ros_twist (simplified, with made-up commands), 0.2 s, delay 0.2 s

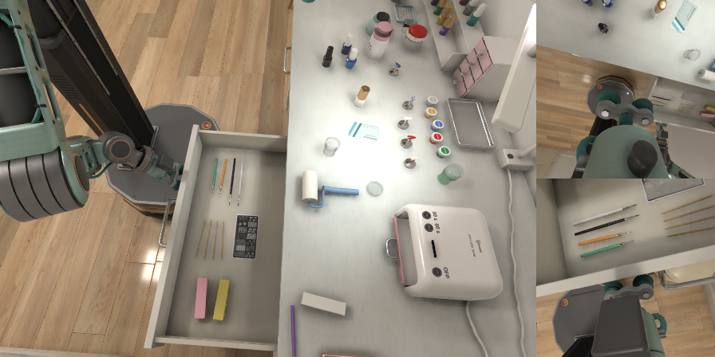R 251 -346 53, 64 0 -77, 1 -100 0, 40. L 551 -29 402, 0 0 -100, 0 -100 0, 40. Camera 493 -694 797, 0 44 -90, 100 7 3

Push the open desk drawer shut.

right_twist: {linear: {x: 0.135, y: 0.002, z: -0.005}, angular: {x: 0.01, y: -0.19, z: 0.00}}
right_gripper: {position: 0.040}
left_twist: {linear: {x: 0.001, y: 0.002, z: 0.000}, angular: {x: 0.00, y: 0.00, z: 0.00}}
left_gripper: {position: 0.040}
